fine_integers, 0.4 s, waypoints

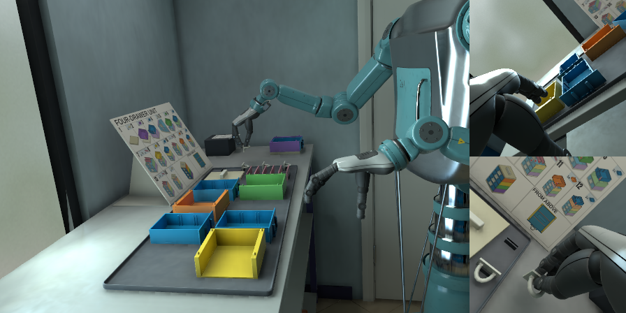R 577 -406 891, 1 0 -100, 98 -20 1, 0, tips 15 41 124, 23 53 126, 5 55 125. L 388 243 883, 42 0 -91, -91 0 -42, 96, tips 15 12 123, 21 -106 124, 4 -106 125. Base. Camera 550 993 1184, 5 -97 -23, -100 -2 -9
57680,-40611,89112,24236,19841,60,0,1545,4134,12430,2277,5318,12562,473,5480,12528,38792,24307,88270,-19805,19798,-4347,9600,1518,1200,12309,2121,-10568,12424,411,-10621,12529,0,0,0

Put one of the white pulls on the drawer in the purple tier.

43922,-50077,91033,24618,19231,72,0,1845,5934,11730,2031,3995,12003,478,4820,12231,38789,24306,88272,-19805,19789,-4337,9600,1517,1197,12310,2121,-10565,12425,411,-10618,12530,2,5,0
